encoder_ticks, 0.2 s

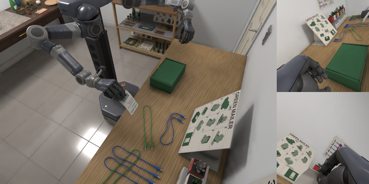R joints 107 99 -121 103 80 33 11, 468 -490 212, 80 -1 -60, 60 -1 80, 0, tips 14 39 123, 20 50 125, 5 52 125, -12 45 121, -28 49 109. L joints 47 79 -76 77 109 -62 -16, 560 120 183, -15 -36 -92, -71 68 -15, 16, tips 15 -30 124, 21 -62 125, 4 -61 125, -13 -61 122, -28 -63 109. Torso joints 631. Base. Camera 803 -881 848, -34 54 -77, 88 48 -5
3264,3174,671,3215,2957,2420,2171,0,14,39,123,20,50,125,5,52,125,-12,45,121,-28,49,109,2580,2950,1180,2925,3291,1344,1868,16,15,-30,124,21,-62,125,4,-61,125,-13,-61,122,-28,-63,109,631,0,0,2048

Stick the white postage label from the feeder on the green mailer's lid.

3247,3153,674,3309,3139,2419,1950,0,16,47,120,21,44,123,4,49,123,-12,46,121,-27,49,109,2515,2976,1175,2883,3276,1319,1794,8,15,-34,124,21,-57,125,4,-56,125,-13,-56,122,-28,-58,109,630,0,0,2048
